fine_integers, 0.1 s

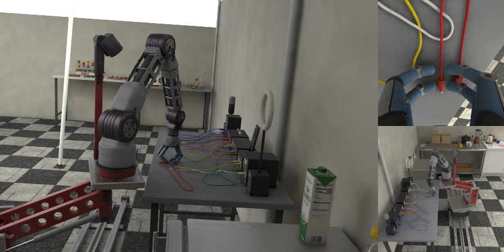R 588 288 806, -7 3 -100, -99 -11 7, 19, tips 18 -17 131, 18 17 131, -18 17 131, -18 -17 131. Base. Camera 121 -1531 1420, 29 93 -21, 96 -28 7
58831,28758,80559,23118,-20797,-1134,1863,1834,-1741,13069,1842,1721,13075,-1842,1743,13081,-1842,-1728,13061,0,0,0

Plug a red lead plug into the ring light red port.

58826,28761,79959,23121,-20786,-1206,1904,1834,-1771,13068,1842,1649,13059,-1842,1757,13073,-1842,-1760,13056,1,-2,0
